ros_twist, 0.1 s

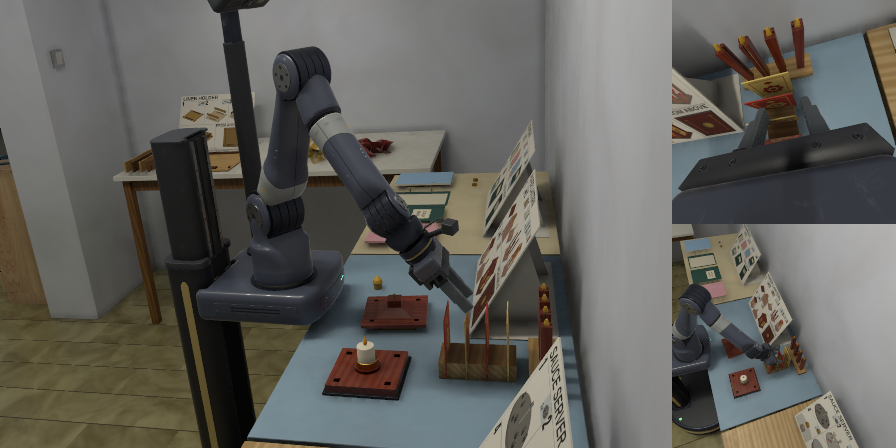R 524 -208 179, 61 8 -79, 13 -99 0, 48. Base. Camera 695 -1394 777, -31 89 -34, 95 30 -10

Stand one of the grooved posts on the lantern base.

twist: {linear: {x: 0.241, y: 0.038, z: 0.025}, angular: {x: -0.02, y: -0.03, z: -0.12}}
gripper: {position: 0.048}
cmd_vel: {linear: {x: 0.000, y: 0.000}, angular: {z: 0.00}}
